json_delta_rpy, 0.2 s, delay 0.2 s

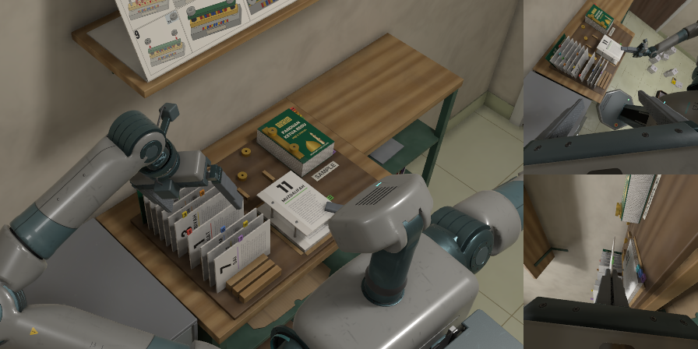R 438 -315 79, 83 55 1, 0 1 -100, 2. L 416 85 418, -4 -45 -89, -74 -59 33, 128. Base. Camera -319 632 1512, 49 -46 -74, -65 -76 5

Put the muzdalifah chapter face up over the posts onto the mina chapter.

{"right": {"position": {"x": -0.1, "y": -0.5, "z": -10.6}, "rotation": {"roll": 0.0, "pitch": 0.1, "yaw": -0.4}, "grip": 0.11}}
